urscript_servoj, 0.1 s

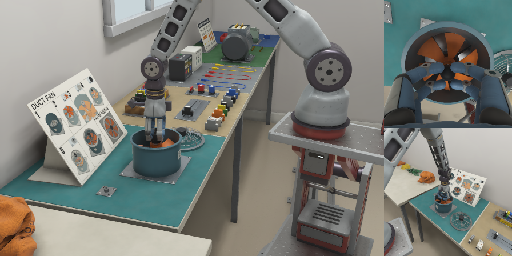R joints 70 41 111 0 26 84, 412 -489 106, 0 -1 -100, -89 -45 0, 10, tips 19 -14 130, 18 13 130, -18 12 130, -18 -12 130. Torso joints 501. Base. Camera 1486 264 713, -80 -45 -40, -50 87 0
servoj([1.2170, 0.7214, 1.9454, -0.0047, 0.4617, 1.4620])
rq_move(234)
set_thumb([0.019, -0.014, 0.130])
set_index([0.018, 0.013, 0.130])
set_middle([-0.018, 0.012, 0.130])
set_ring([-0.018, -0.012, 0.130])
set_torso([0.501])
set_base([0.000, 0.000, 0.0000])

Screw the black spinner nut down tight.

servoj([1.2319, 0.6356, 1.9898, -0.0026, 0.4581, 1.4757])
rq_move(214)
set_thumb([0.019, -0.020, 0.130])
set_index([0.018, 0.020, 0.130])
set_middle([-0.018, 0.020, 0.130])
set_ring([-0.018, -0.020, 0.131])
